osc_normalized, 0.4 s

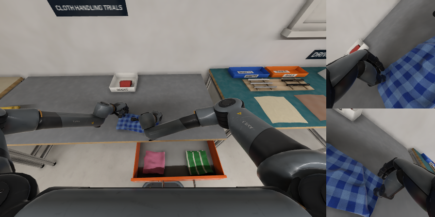R 514 59 837, 1 -1 -100, 95 -33 2, 38, tips 17 19 123, 26 74 124, 6 74 124, -15 75 121. L 583 276 839, 5 -1 -100, -97 25 -5, 12, tips 17 -33 124, 25 -61 125, 6 -61 125, -14 -61 121. Base. Head 0 52. Camera 125 0 1484, 62 0 -79, 0 -100 0

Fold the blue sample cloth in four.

[0.000, 0.000, 0.000, 0.000, 0.000, 0.000, 0.20, 0.000, 0.000, 0.000, 0.000, 0.000, 0.000, 0.000, 0.000, 0.000, 0.000, 0.000, 0.000, -0.002, -0.026, -0.049, -0.001, -0.013, 0.002, 0.75, 0.000, 0.000, 0.000, 0.000, 0.000, 0.000, 0.000, 0.000, 0.000, 0.000, 0.000, 0.000, 0.000, 0.000, 0.000, 0.000, 0.000]
